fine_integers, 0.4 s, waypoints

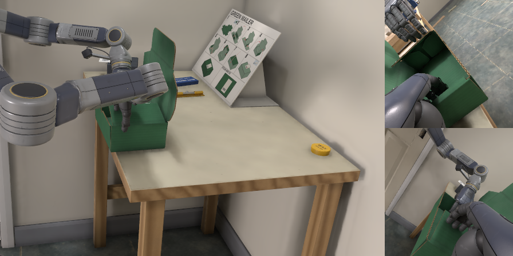R 466 -151 898, 0 34 -94, 2 94 34, 63, tips 15 8 125, 21 87 125, 4 85 125, -13 86 121, -28 88 109. L 510 60 816, 1 -3 -100, 7 100 -3, 62, tips 15 -9 125, 21 -86 125, 4 -85 125, -12 -86 122, -27 -85 110. Base. Camera 174 -1288 1389, 37 84 -40, 93 -36 9
46556,-15087,89796,-228,-30890,-5354,6265,1495,815,12471,2100,8678,12536,382,8481,12515,-1257,8616,12136,-2770,8763,10906,51015,6042,81574,1050,31307,-538,6184,1455,-872,12456,2085,-8584,12527,387,-8527,12495,-1244,-8573,12166,-2673,-8514,11029,0,0,0

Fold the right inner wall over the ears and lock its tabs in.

47430,-13990,86589,-226,-31009,-4975,6314,1508,877,12463,2100,8556,12535,395,8680,12571,-1258,8615,12130,-2769,8768,10904,50882,6267,80151,1097,31448,5,6459,1556,-829,12460,2101,-8427,12542,388,-9230,12793,-1240,-8540,12167,-2765,-8834,10923,2,-4,4
